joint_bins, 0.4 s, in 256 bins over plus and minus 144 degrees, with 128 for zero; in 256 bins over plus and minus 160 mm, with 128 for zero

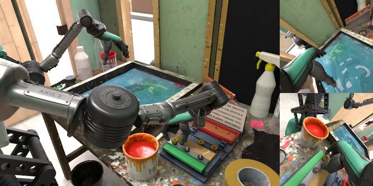R joints 67 41 -68 48 108 -93 -117, 510 -303 77, 0 3 -100, -47 88 3, 18, tips 15 24 124, 16 70 125, 6 44 74, -10 40 66, -22 39 60. L joints 38 7 -18 107 5 -99 20, 556 125 234, 0 0 -100, -100 0 0, 96, tips 15 12 123, 21 -106 124, 4 -106 125, -13 -107 122, -28 -104 102. Torso joints 260. Base. Camera 118 -705 597, 48 72 -51, 81 -58 -7

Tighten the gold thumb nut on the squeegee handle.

128 128 128 128 128 128 128 39 128 131 128 127 127 128 128 128 128 128 128 128 128 128 128 128 128 128 128 128 128 128 255 128 128 128 128 128 128 128 128 128 128 128 128 128 128 128 128 128 128 128
